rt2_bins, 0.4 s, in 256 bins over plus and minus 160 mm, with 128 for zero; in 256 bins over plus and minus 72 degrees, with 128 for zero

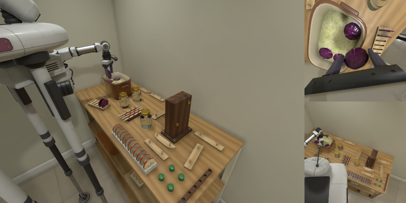R 717 106 1038, 0 5 -100, -96 -28 -1, 75. Base. Camera -151 -748 1456, 75 40 -53, 44 -90 -4

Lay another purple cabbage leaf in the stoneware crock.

0 166 129 95 125 128 132 86 128 128 128
